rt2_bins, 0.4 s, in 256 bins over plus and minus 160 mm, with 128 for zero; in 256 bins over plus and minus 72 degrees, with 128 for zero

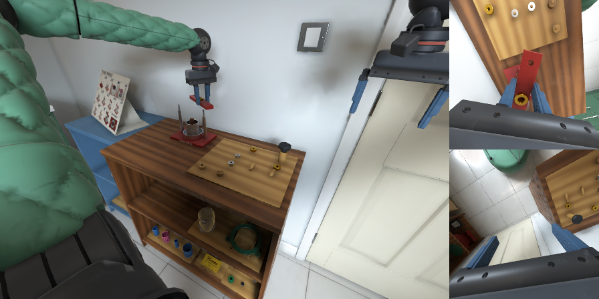R 639 62 1110, 0 0 -100, 0 100 0, 110. L 614 636 1020, -1 -1 -100, -95 30 0, 32. Camera 126 65 1260, 62 57 -54, 68 -74 0

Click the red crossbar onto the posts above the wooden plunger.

0 128 128 128 128 128 128 0 140 182 116 129 128 175 204
